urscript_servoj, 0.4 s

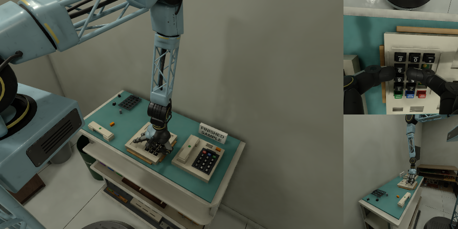R joints 23 74 0 114 -23 -8 -80, 495 -170 50, 1 5 -100, 18 98 5, 18, tips 0 -21 158, 30 123 158, 0 20 161, -30 119 162. Torso joints 906. Base. Camera -98 -452 896, 69 25 -68, 37 -93 3
servoj([0.3951, 1.2964, -0.0068, 1.9885, -0.4032, -0.1450, -1.3915])
rq_move(225)
set_thumb([0.000, -0.021, 0.158])
set_index([0.030, 0.123, 0.158])
set_middle([0.000, 0.020, 0.161])
set_ring([-0.030, 0.119, 0.162])
set_torso([0.906])
set_base([0.000, 0.000, 0.0000])

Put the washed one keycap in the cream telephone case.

servoj([0.3897, 1.2826, -0.0045, 1.9988, -0.3961, -0.1416, -1.3837])
rq_move(224)
set_thumb([0.000, -0.022, 0.158])
set_index([0.030, 0.124, 0.158])
set_middle([0.000, 0.019, 0.161])
set_ring([-0.030, 0.126, 0.156])
set_base([0.000, 0.000, 0.0003])
